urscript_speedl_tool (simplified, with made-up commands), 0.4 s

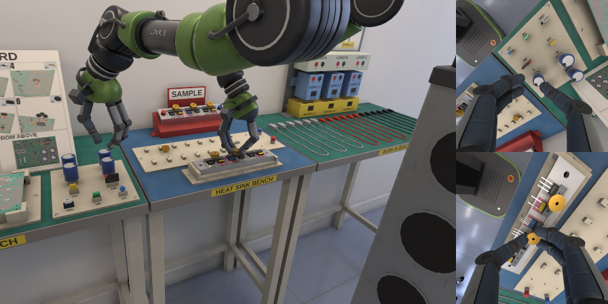R 47 336 722, -1 100 0, -90 0 44, 10, tips 0 -14 144, 12 12 146, -12 13 146. L -249 280 605, 0 100 0, -96 0 27, 24, tips 0 21 146, 12 -20 147, -12 -20 146. Base. Camera 392, 3 43 90, 100 -7 0

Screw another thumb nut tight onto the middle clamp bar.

right: speedl(in_tool([0.001, -0.001, 0.000, 0.00, -0.01, 0.56]), a=5)
right: rq_move(255)
right: set_thumb([0.000, 0.000, 0.000])
right: set_index([0.000, 0.000, 0.000])
right: set_middle([0.000, 0.000, 0.000])
left: speedl(in_tool([0.000, 0.000, 0.000, 0.00, 0.00, 0.00]), a=5)
left: rq_move(207)
left: set_thumb([0.000, 0.000, 0.000])
left: set_index([0.000, 0.000, 0.000])
left: set_middle([0.000, 0.000, 0.000])
set_base([0.000, 0.000, 0.000])
